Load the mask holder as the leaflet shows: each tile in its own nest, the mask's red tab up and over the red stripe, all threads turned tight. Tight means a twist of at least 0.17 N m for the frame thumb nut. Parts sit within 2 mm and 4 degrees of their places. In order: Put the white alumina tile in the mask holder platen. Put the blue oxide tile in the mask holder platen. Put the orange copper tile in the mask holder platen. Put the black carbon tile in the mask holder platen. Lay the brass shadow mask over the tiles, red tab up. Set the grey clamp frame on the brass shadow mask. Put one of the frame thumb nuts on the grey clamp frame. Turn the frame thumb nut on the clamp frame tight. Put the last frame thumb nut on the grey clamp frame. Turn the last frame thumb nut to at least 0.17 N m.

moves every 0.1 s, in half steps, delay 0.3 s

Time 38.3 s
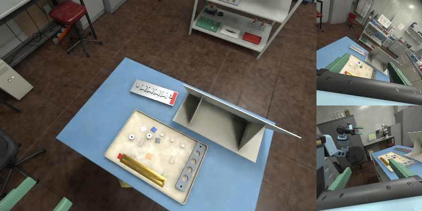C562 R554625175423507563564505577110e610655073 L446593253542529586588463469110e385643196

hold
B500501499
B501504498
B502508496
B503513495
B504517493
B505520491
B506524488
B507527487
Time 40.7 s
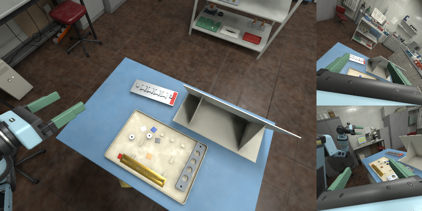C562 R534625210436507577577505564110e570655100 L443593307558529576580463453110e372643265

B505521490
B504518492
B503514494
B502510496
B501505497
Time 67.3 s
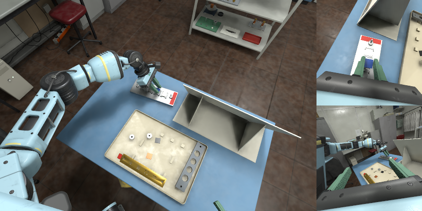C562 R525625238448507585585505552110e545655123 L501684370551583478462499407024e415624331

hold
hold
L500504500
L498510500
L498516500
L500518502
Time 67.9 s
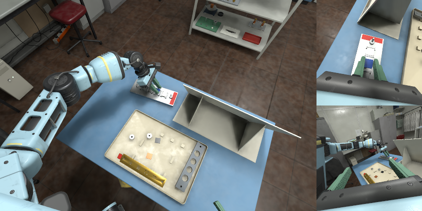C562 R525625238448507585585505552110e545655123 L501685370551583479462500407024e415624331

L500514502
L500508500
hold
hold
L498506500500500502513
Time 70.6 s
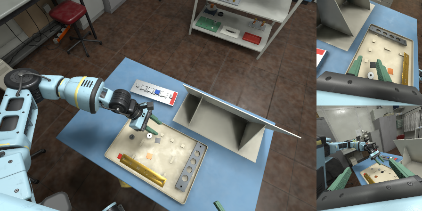C562 R525625238447507585585505552110e545655123 L498676307565572478468501405041e387617329

L482534447498500498500
L487528470
L492518486
L498510496
hold
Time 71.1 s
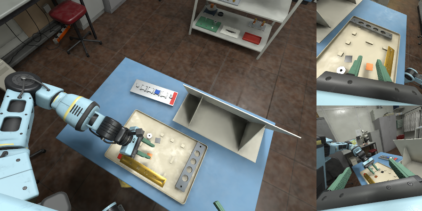C562 R525625238448507585585505552110e545655123 L492684288568570477468500405041e386621328

L500502500
L500502500
hold
hold
L500508500
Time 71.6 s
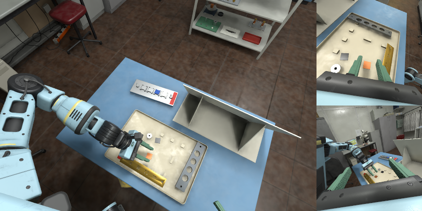C562 R525625238448507585585505552110e545655123 L491686287568570477468500405041e386622328

L502518500500498500500
L502528502
L500532502
L500526500
L500518500
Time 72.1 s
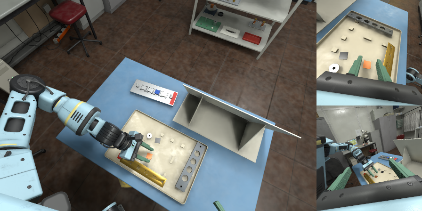C562 R525625238448507585585505552110e545655123 L491690287568570478469500405041e387624328

hold
hold
hold
L500504502500500502460
hold
hold
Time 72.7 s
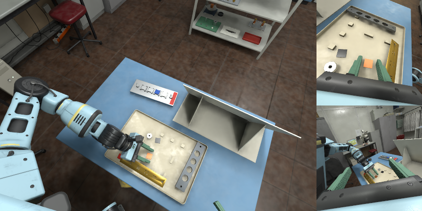C562 R525625238448507585585505552110e545655123 L491694287568569478469500405041e388626327

hold
L498504500
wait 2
L498496500
L498484502
L504466510
L507452522
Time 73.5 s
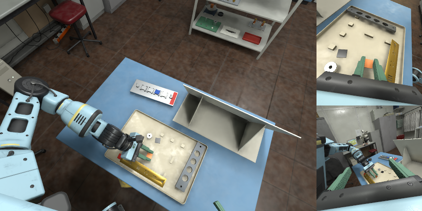C562 R525625238448507585585505552110e545655123 L492694287568570478469500405024e388625327

L513444542
L516444565
L519452581500502498500
L519462591
L517474597500502500500
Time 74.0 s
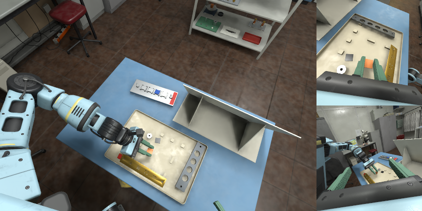C562 R525625238448507585585505552110e545655123 L493683294568570478469500405024e385618328

L515482603500502500500
L511490602500502500500
L507496604500504500500
L501500604
L494502606502502498500e524504507
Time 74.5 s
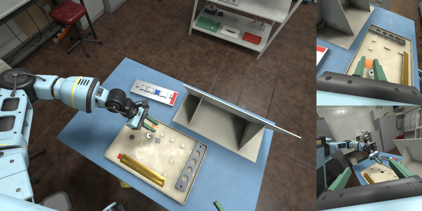C562 R525625238448507585585505552110e545655123 L498675320567570476467500406024e386616329

L489504604502502500500
L485508602500502500500
L483516597500502500500
L481522593502502500500
L479526585
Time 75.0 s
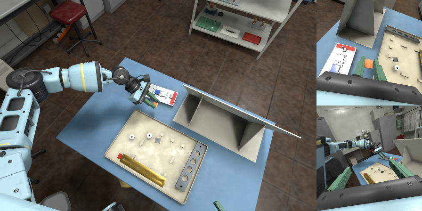C562 R525625238448507585585505552110e545655123 L497675349567570474464500407024e393619330

L482530571
L486526550
L491522530
L496514514
L500508504
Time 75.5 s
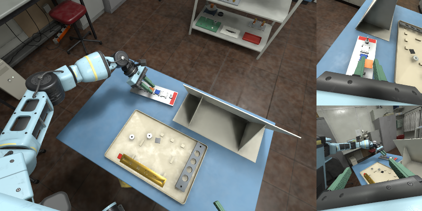C562 R525625238448507585585505552110e545655123 L492682371566570473462500407024e405625331

hold
L500502500
hold
hold
L500506500
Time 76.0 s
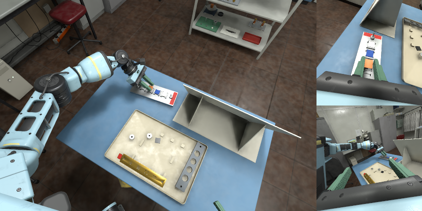C562 R525625238448507585585505552110e545655123 L492684373566570473462500407024e407626331

L500510500
L500516498
L498520498
L498516500
L500508502
hold
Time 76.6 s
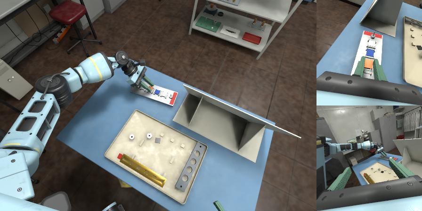C562 R525625238448507585585505552110e545655123 L491687373566570473462500407024e407627331

hold
L500502500500502502513
hold
L500500500500500500500
hold
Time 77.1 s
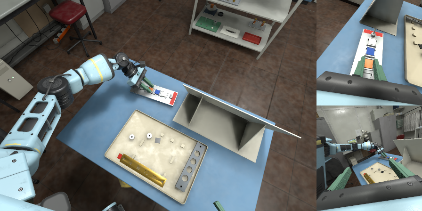C562 R525625238448507585585505552110e545655123 L491688373566570473462500407026e408628330

L500498500
L500492500
L502482498
L506466488
L513458474500498500504
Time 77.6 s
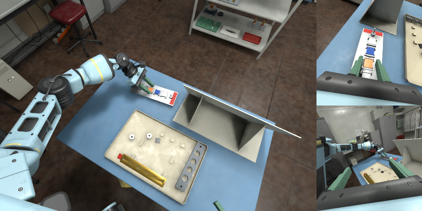C562 R525625238448507585585505552110e545655123 L491688373566570473462500408037e408628330

L524458449500496500500
L535464425500494500500
L539470409498490498500e458472499
L535478401498488498500e460472497
L530486395500488498500
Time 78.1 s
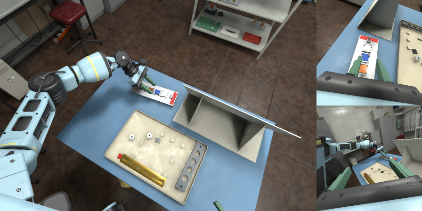C562 R525625238447507585585505552110e545655123 L495679365566570474464500407041e399622331

L524494393500488498500
L514500394498488498500
L506506394498488500500
L497514396498490500500
L493520406498492500500
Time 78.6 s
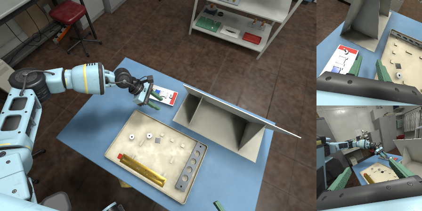C562 R525625238447507585585505552110e545655123 L503675338570569483475501403041e391617330

L489530416498492500500
L489538424
L492536446500498500500
L495532468
L496522486
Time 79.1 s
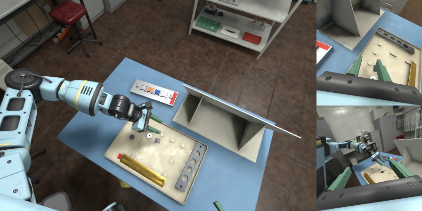C562 R525625238447507585585505552110e545655123 L501680312572569488484500401041e389619329

L498512494
hold
hold
L502508502
L502518502
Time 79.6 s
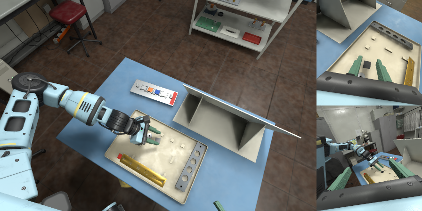C562 R525625238448507585585505552110e545655123 L500687305572569489484500401041e390622329

L500528502
L500532502
L500528502e508508500
L500518500e506504500
L500510500e502504500
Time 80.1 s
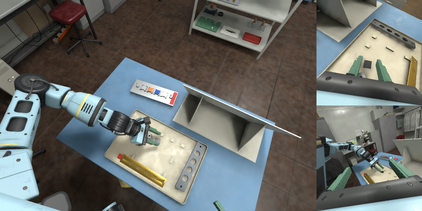C562 R525625238448507585585505552110e545655123 L500691306572569489484500401041e391624329

Le500502500
L498504500500498500500
hold
hold
L500504502500500502460
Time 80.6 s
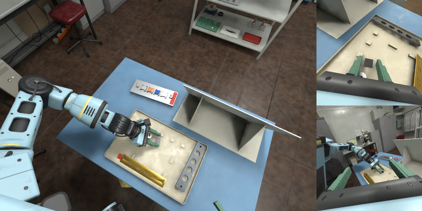C562 R525625238448507585585505552110e545655123 L501694306572568489484500401041e392625329

hold
L498504500
hold
hold
hold
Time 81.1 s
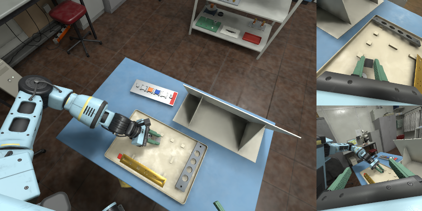C562 R525625238448507585585505552110e545655123 L501694306572568489485501401024e392625329

L498496500
L498484500
L502466510
L501450522500502500500
L503444542500504500500
L502444562500504500500
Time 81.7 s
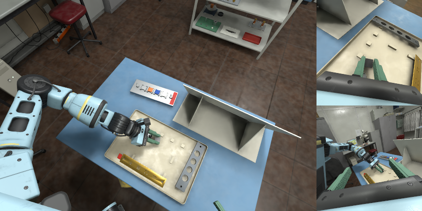C562 R525625238448507585585505552110e545655123 L501690307572569489485500401024e391623329

L499454578500506500500
L497464586500508500500
L495474592500510498500
L491484598500510500500
L483492601500510500500
